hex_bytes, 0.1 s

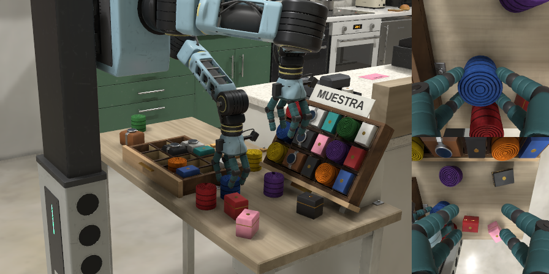R 213 433 1373, 0 100 0, 56 0 -83, 51, tips 19 -34 131, 19 34 131, -19 34 131, -19 -33 131. L 74 605 1441, 0 100 0, 56 0 -83, 36, tips 19 26 130, 19 -26 131, -19 -27 131, -19 26 130. Base. Camera 662, 0 32 95, 100 -1 0

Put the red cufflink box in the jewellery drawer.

7BF7E883C80080073E89B8008008008008008008008008008008008008057DF766800800800D0B7FF8198128007DF81A8007DF81A80081F819800800800
